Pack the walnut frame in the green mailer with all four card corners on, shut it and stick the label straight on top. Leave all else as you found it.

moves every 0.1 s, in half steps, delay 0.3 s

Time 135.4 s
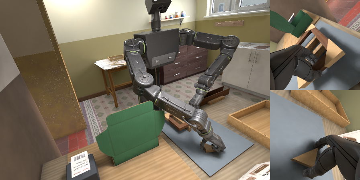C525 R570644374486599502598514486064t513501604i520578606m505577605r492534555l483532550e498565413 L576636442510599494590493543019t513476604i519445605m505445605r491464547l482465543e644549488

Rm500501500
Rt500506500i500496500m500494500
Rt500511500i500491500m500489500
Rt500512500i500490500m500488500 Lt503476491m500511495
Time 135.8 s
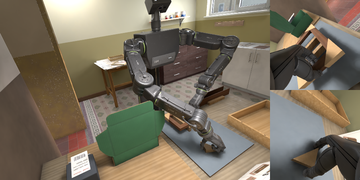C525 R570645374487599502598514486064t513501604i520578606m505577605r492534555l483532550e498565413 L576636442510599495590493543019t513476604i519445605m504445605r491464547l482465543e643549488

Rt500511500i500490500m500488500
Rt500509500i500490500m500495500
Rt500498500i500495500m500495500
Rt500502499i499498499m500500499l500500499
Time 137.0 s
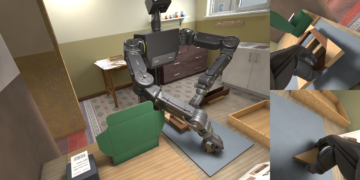C525 R570645374486599502598514486038t513514604i520565605m505562605r492534553l482533547e498565413 L577636441510599495590493543019t513476604i519445605m504445605r491464547l482465543e644549488

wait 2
R498488502
R498478502
R498466502t500506499i500497499m500497499 L499500504497498505500t501476490
R498458502 L499500504494498511500
R499450504e489468485 L501504506490496518500
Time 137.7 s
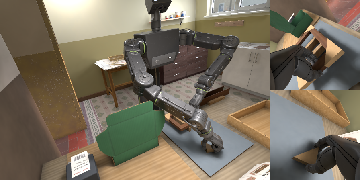C525 R570644374486599502598514486036t513514605i520564606m505561606r492535551l482533547e497565412 L577636441510599495590493543019t513476604i519445605m504445605r491464547l482465543e644549488

R499444504500498500500 L503506507487496524500t502474490i499513496
R496438507500496502500 L508506510487496524500m500512495
R491436515497494504500 L514506513490498520500i499514495m500513495
R482440527495488507500 L525504517
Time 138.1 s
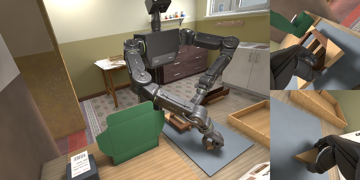C525 R570639374486599502598514486033t513515604i520563605m505559605r492535551l482533547e495562411 L576636442506600492590498544019t512476604i519445605m504445605r491464547l482465543e645550490

R473450542490482510500 L533504519t503476490
R464468556487476512500 L540502522
R460482566485474515500e461466492 L540502522500500498500t503477491i498513495
R457494571483472515500e462470495 L527500518504500491500
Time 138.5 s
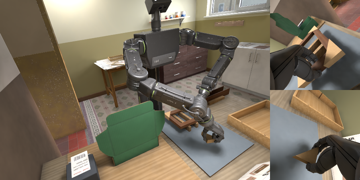C525 R569629376485599500598515489033t513516604i520563605m505559605r492535551l482533547e491555408 L578638443494599486588511545018t511475604i520445605m505444606r491464547l482465543e647551494

R457498571483470515500 L512500511507500485500
R458504569483470515500 L501498506510500482500
R460510566483472513500 L495498503509500484500
R466520560485476511500 Lt505476491
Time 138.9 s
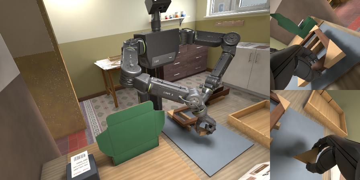C525 R563625384478597489598522500033t513516604i520563605m505559605r492535551l482533547e483549407 L585638446495599486589511545018t511475604i521445605m505444606r491464547l482465543e648545495

R469526551488480510500 Lt505475490m500514494
R478530536490486508500
R485530526495490505500
R491522513
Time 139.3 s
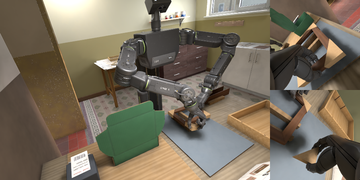C525 R556626395474594476595530513033t513516604i520563605m505559605r492535551l482533547e479547407 L585638446504600491589501545019t511476604i520446605m505445605r491464547l482465543e649547496

Ri499497500
R497504504
hold
hold
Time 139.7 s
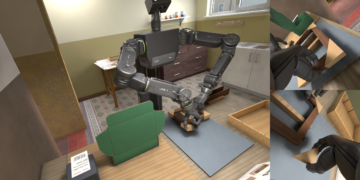C525 R554631399473591470592533518033t513516604i520563605m505559605r492535551l482533547e478549407 L585638446504600492589500545019t512476604i521446604m506445605r491464547l482465543e648547495

R494502509494498499500
R490504518491498496500
R489508524489498496500
R491508527491498494500
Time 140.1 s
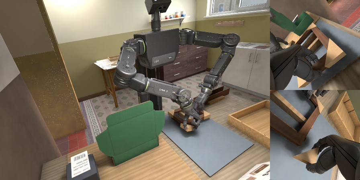C525 R553631399473591470592533518033t513515604i520563605m505559605r492535551l482533547e478550407 L585638446504600492589500545019t513477604i521446604m506445605r491464547l482465543e648547496

R497508526
R502506523e504504501
R503508515505500497500
R502508509509502496500
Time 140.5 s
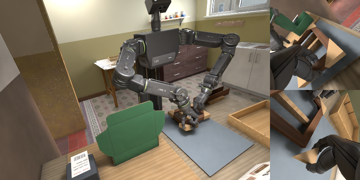C525 R552633403475590465593532518033t513515604i520563605m505559605r492535551l482533547e476551408 L585638446504600492589500545019t513477604i521446604m506445605r491464547l482465543e648547496

R500508502516502493500
R498506500522502492500
R496504499524500491500 Lt504474489
R498502500526500491500
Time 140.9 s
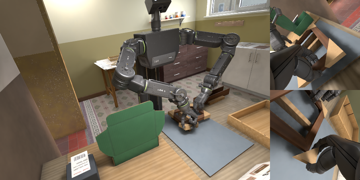C525 R553634405477592468594529519033t513515604i520562605m505559605r492535551l482533547e475552408 L585638446504600492589500545019t513477604i521446604m506445605r491464547l482465543e648547495

R498502500522502490500
R498502500520502492500
R499502506513502495500 Lt505473489
R502500511
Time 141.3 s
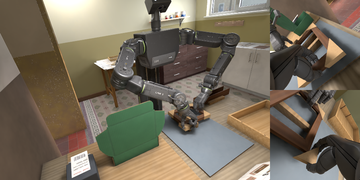C525 R553635405481596480595523522033t512515604i520562605m505559605r492535551l482533547e474551408 L585638446504600492589500545018t513477604i521446604m506445605r491464547l482465543e648547495

R505500513
R507498516
R507498516
R507498514
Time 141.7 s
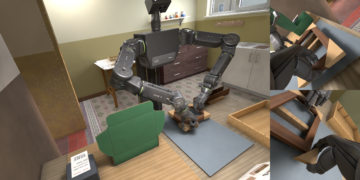C525 R553636406484598487596518522033t511515604i520562605m505559605r492535551l482533547e473552408 L585638446504600492589500545019t513477604i521446604m506445605r491464547l482465543e648547495

Lt504474490i498511497m498512495
R505498507
hold
hold
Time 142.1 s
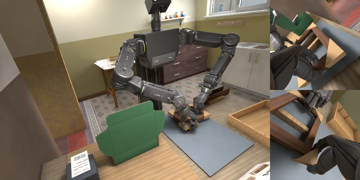C525 R554636408484598487596518523033t510514604i520561605m505558605r492535551l482533547e474552408 L585638447504600492589500545019t513477604i521446604m506446605r491464547l482465543e648547495

Lt504475491i498510497m499510496
Lt504476491i498509497
Rt503504500i500502500m501502500 Lt504477491m499509496
Rt503495502i500510502m501511502r500500502l500500501 Lt504477492i498508497
Rt503485501i500519501m501520501r500500503
Rt502482500i500518500m500520501 Lt505475490i498509497m500510496
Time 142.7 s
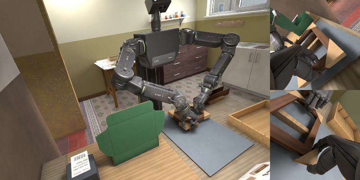C525 R554635408484598487596518523033t510514604i520561605m505558605r492535551l482533547e474552408 L585638447504600492589500545019t513477604i520446605m505446605r491464547l482465543e648547495

Rt501486499i500515499m500516499l500500501 Lt505474490i499511497m500511496
Ri500507499r500500502l500500501 Lt505473489i499512496m500512495
Rl500500501
Rl500500501 Lt504473489
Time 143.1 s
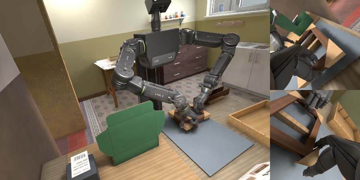C525 R554635408484598487596518523068t512499605i520579606m505578606r492535553l482533548e475552408 L585638446504600492589500545019t513477604i519446605m505445605r491464547l482465543e648547495

Rr500499501 L500500502
Rl500500501
R502496502
R505490503l501499501
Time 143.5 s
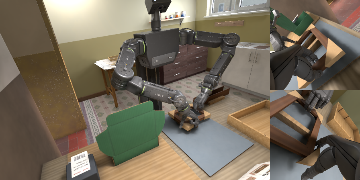C525 R554635408484598487596518522077t513494605i520584605m505584605r492535555l482533549e475552408 L585638446504600492589500545019t513477604i520445605m505445605r491464547l482465543e648547495

R507478504
R505464505500498500500
R501462504500490498500
R499468506502480498500
R499480506504468499500
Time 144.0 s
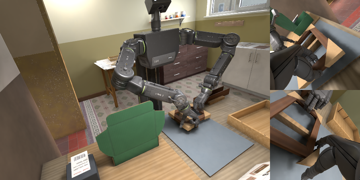C525 R555634408484598487596518522078t513494605i520584605m505584605r492534556l482533550e475552408 L585638446504600492589500545019t513477604i520445605m505445605r491464547l482465543e648547495

R498490508504460499500e511490496
R498496508505454497500
R498498508505452497500
R498498508505452497500 Lt503474489
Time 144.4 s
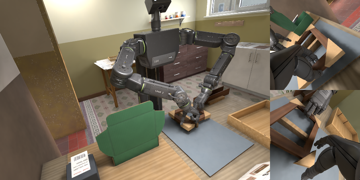C525 R555629409486598487593518531078t513494605i520584605m505584605r492534556l482532550e474549408 L585638446504600492589500545019t514477604i520445605m505446605r491464547l482465543e648547495

R498498508506452499500
R498498508506452499500
R498498508506450499500
R498498508504450499500
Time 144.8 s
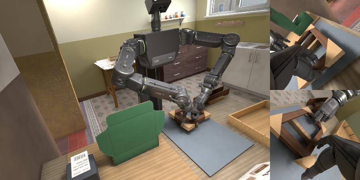C525 R556629410491599486583515554078t513494605i520584605m505584605r492534556l482532550e475549407 L585638446504600492589500545019t514477604i520445605m505446605r491464547l482465543e648547495

R496500507504452499500
R498498508504452501500e533506498
R499498506506452501500e535504499
R499498506506452501500
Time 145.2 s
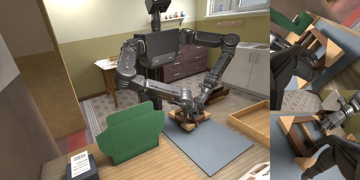C525 R555629411495599488565513575078t513494605i520584605m505584605r492534556l482532550e478552408 L585638446504600492589500545019t514476604i520445605m505445605r491464547l482465543e648547495

R499498506506452501500
R498500508504454501500
R496500507504456503500 Lt502474490m500511496
R499500506504462503500
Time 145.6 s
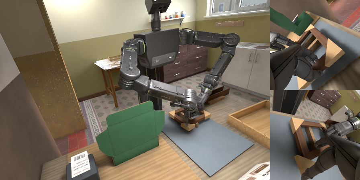C525 R555629411498599490542510590078t513494605i520584605m505584605r492534556l482532550e483553407 L585638446504600492589500545019t514476604i520445605m505445605r491464547l482465543e648547495

R499498504502470502500e531494500
R499498504502482500500
R497498504500490500500 Lt501476491
R498498502 Li498511496m499510496
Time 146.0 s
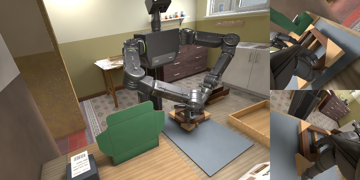C525 R555629412499600492516508598078t513494605i520584605m505584605r492534556l482532550e489554408 L585638446504600492589500546019t514476604i520445605m506445605r491464547l482465543e648547495

hold
Lt502477491
Lt502476491
R500500502 Lt502475490i498512496m499511495
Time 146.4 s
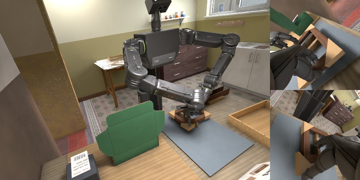C525 R555629413500600492510507599078t513494605i520584605m505584605r492534556l482532550e491553408 L585638446504600492589500546019t513477604i520445605m506445605r491464547l482465543e648547495

R505504497500496500500e518496500 Lt503474489
R508510491502492500500e530498502 Lt503473489m500512495
R510518490502490500500e538500504 Li499513496
R507526493500492500500e534506505
R505530497500494500500e529510506
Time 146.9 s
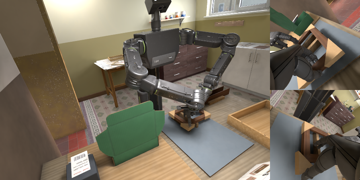C525 R556629412500600492509508599078t513494605i520584605m505584605r492534556l482532550e491553408 L585638446504600492589500545019t513476604i520445605m504445605r491464547l482465543e648547495

R500530500
R498520502
Lt502474490i497512496m499511496
hold
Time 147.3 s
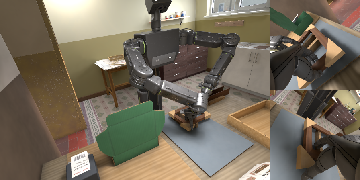C525 R557633411500600493504507600078t513494605i520584605m505584605r492534556l482532550e496553408 L585638446504600492589500546019t513476604i521445605m506445605r491464547l482465543e648547495

R500500502
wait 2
R498498502498502500500t500505500i500494500m500495500
R497498504t500511500i500488500m500489500
R499498506500500500500t500511500i500488500m500488500
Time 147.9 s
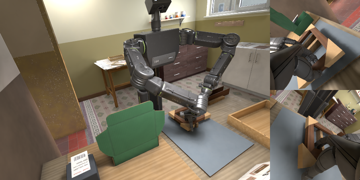C525 R557635411500600493504507600078t513494605i520584605m505584605r492534556l482532550e497555409 L585638446504600492589500545019t513476604i519445605m505445605r491464547l482465543e648547495

R500500508500494500500t500509500i500488500m500488500
R500500508502490500500t500502500i500488500m500501500
R500500508500488500500t500497500i500488500
R500498508500488500500t501502500i500501500m500498500
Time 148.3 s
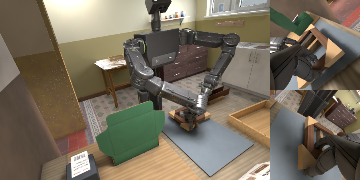C525 R557635411500600493504507600057t513504605i520572605m506575605r492534556l482532550e497554409 L585638446504600492589500545019t513476604i519445605m505445605r491464547l482465543e648547495

R502498509500488500500t501512499i499500499m500492499r500500498l500501499e518494502
R503498507502488500500t501522498i499496499m499487498r500500497l500500498e522490502
R501500506502490500500t501526496i499490498m499488497
R501500506t502519497m499489497r500500497l501500498
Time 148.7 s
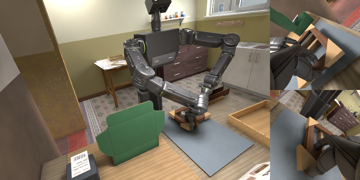C525 R558635412500600493498507600053t512504605i520564606m506574606r492534556l482532550e498555409 L585638446504600492589500545019t513476604i519445605m505445605r491464547l482465543e648547495

R499498506t504520495i499484496m499483496l501500498
R497498505498502500500t506518496i499484497m499483497r500500498
R497498505498504500500t506518496m499484497r500500498l500500498
R497498505t507519495m500486497r500500498l500500498
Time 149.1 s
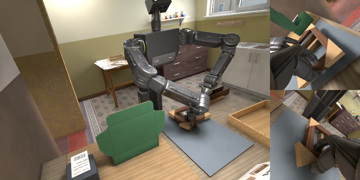C525 R558636413500600494492506600032t510519604i520561605m505566604r492534552l483533548e501554409 L585638446504600492589500545019t512476604i519445605m505445605r491464547l482465543e648547495

R497498505500504500500t506520494r500500498
R497498504500504500500t505520494r500500498l500501498
Rt504516496i499493498m499491497 Lt503476490i499512496
R498498502t503513496i499494498r500501499
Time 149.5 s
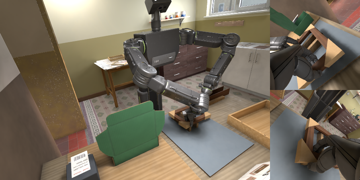C525 R558636414500600494493506600025t512520604i520554604m505560605r492533550l483533545e501553409 L585638446504600491589500546019t512476604i519445605m505445605r491464547l482465543e648547495

Rt503512497m499492497l500501499
Rt503511498i499495499m499493498r499501499
Rt504510498r499501499
Rt504511498m500493498
Rt504510498r500501499 Lt503475490i499512496m499512495
Ri499496499
Rt503509498m499494498r500501499
